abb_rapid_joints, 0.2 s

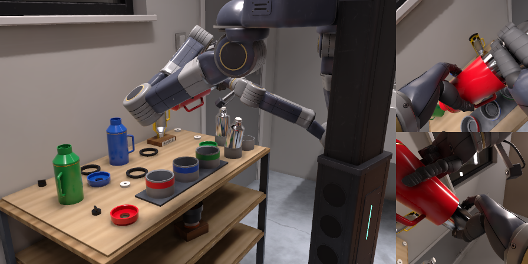R joints 62 -1 -106 113 -91 -52 49, 491 -73 385, 86 -38 -35, 45 22 86, 63, tips 16 11 125, 24 89 125, 6 89 125, -11 43 56, -22 42 51. L joints 25 63 -65 109 29 -97 59, 514 60 353, 12 -8 -99, -99 0 -12, 79, tips 16 3 125, 24 -91 125, 6 -91 125, -11 -43 56, -22 -41 51. Torso joints 669. Base. Camera -511 826 615, 74 -60 -31, -63 -77 -1
T_ROB_R: MoveAbsJ [61.9,-0.9,-106.4,113.1,-90.6,-51.9,49.2], vmax, fine, tool0;
T_ROB_R: g_MoveTo 63.2;
T_ROB_R: Set_thumb [15.9,11.0,124.5];
T_ROB_R: Set_index [23.7,89.4,125.5];
T_ROB_R: Set_middle [6.3,88.8,125.4];
T_ROB_R: Set_ring [-10.5,43.0,55.8];
T_ROB_R: Set_little [-22.1,42.0,51.1];
T_ROB_L: MoveAbsJ [25.5,63.1,-64.8,108.9,29.1,-96.6,59.2], vmax, fine, tool0;
T_ROB_L: g_MoveTo 79.2;
T_ROB_L: Set_thumb [15.5,3.1,124.9];
T_ROB_L: Set_index [23.8,-90.9,125.4];
T_ROB_L: Set_middle [6.1,-91.3,125.2];
T_ROB_L: Set_ring [-10.5,-42.9,55.7];
T_ROB_L: Set_little [-22.0,-41.4,51.1];
Set_torso [668.8];
Set_base [0.0,0.0,0.0];

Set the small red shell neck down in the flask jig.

T_ROB_R: MoveAbsJ [65.6,-5.4,-109.5,110.4,-95.5,-49.6,51.0], vmax, fine, tool0;
T_ROB_R: g_MoveTo 48.3;
T_ROB_R: Set_thumb [20.7,62.0,106.5];
T_ROB_R: Set_index [21.9,62.5,122.6];
T_ROB_R: Set_middle [5.1,61.1,119.3];
T_ROB_R: Set_ring [-10.7,43.3,55.5];
T_ROB_R: Set_little [-21.4,41.1,50.7];
T_ROB_L: MoveAbsJ [25.4,63.2,-64.7,108.8,29.2,-96.7,59.2], vmax, fine, tool0;
T_ROB_L: g_MoveTo 64.2;
T_ROB_L: Set_thumb [16.5,-41.9,120.9];
T_ROB_L: Set_index [21.9,-67.8,124.2];
T_ROB_L: Set_middle [5.5,-70.0,121.7];
T_ROB_L: Set_ring [-10.8,-43.2,55.3];
T_ROB_L: Set_little [-21.3,-40.5,51.9];
Set_base [0.1,-0.1,0.0];
